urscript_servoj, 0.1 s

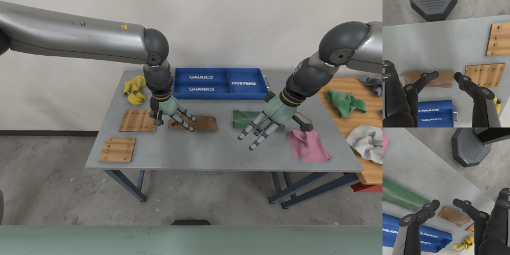R joints 114 58 -113 121 -73 14 23, 452 -248 202, 0 16 -99, -65 75 13, 25, tips 0 -22 145, 23 101 131, 0 21 146, -23 103 129. L joints 109 22 -114 104 -70 11 71, 512 91 165, 3 1 -100, 17 99 1, 30, tips 0 25 145, 23 -101 131, 0 -23 147, -23 -102 130. Torso joints 813. Base. Head 0 54. Camera 128 -2 669, 58 0 -81, 0 -100 0
servoj([1.9982, 1.0125, -1.9696, 2.1175, -1.2792, 0.2481, 0.4000]) # right
rq_move(204) # right
set_thumb([0.000, -0.022, 0.145]) # right
set_index([0.023, 0.101, 0.131]) # right
set_middle([0.000, 0.021, 0.146]) # right
set_ring([-0.023, 0.103, 0.129]) # right
servoj([1.8996, 0.3823, -1.9881, 1.8167, -1.2196, 0.1919, 1.2393]) # left
rq_move(195) # left
set_thumb([0.000, 0.025, 0.145]) # left
set_index([0.023, -0.101, 0.131]) # left
set_middle([0.000, -0.023, 0.147]) # left
set_ring([-0.023, -0.102, 0.130]) # left
set_torso([0.813])
set_base([0.000, 0.000, 0.0000])
set_head([-0.0007, 0.9487])

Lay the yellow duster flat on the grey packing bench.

rq_move(203) # right
set_index([0.023, 0.104, 0.129]) # right
servoj([1.8866, 0.4082, -2.0038, 1.7536, -1.2282, 0.1522, 1.2999]) # left
rq_move(196) # left
set_index([0.023, -0.103, 0.128]) # left
set_middle([0.000, -0.022, 0.147]) # left
set_ring([-0.023, -0.103, 0.129]) # left
set_base([0.000, 0.000, -0.0001])
set_head([-0.0026, 0.9487])
